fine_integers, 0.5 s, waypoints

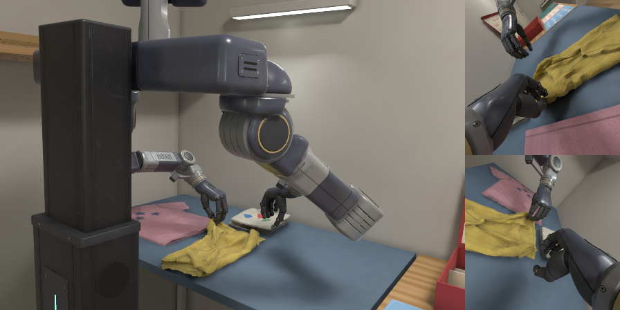R 551 40 97, 4 20 -98, 23 95 21, 35, tips 15 22 124, 21 72 125, 4 72 125, -12 73 122, -27 75 109. L 525 253 46, 3 -16 -99, -18 97 -17, 0, tips 17 -49 120, 26 -58 126, 5 -57 125, -13 -52 122, -27 -54 109. Base. Camera -479 -601 484, 78 61 -16, 62 -78 4
55080,4001,9672,3710,30840,3243,3540,1487,2150,12403,2075,7184,12504,387,7197,12504,-1249,7287,12161,-2745,7469,10930,52498,25328,4642,-2840,31015,-2585,0,1725,-4898,12017,2592,-5798,12560,470,-5673,12491,-1275,-5208,12193,-2716,-5363,10945,0,0,0

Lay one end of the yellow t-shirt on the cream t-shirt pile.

55080,3983,9674,3711,30838,3249,3562,1500,2126,12405,2072,7191,12502,390,7203,12500,-1245,7257,12156,-2738,7450,10929,53512,22695,5702,-2986,31309,-316,0,1966,-7153,10714,2017,-3869,11720,496,-4771,12070,-1276,-5284,12193,-2706,-5360,10946,1,1,0
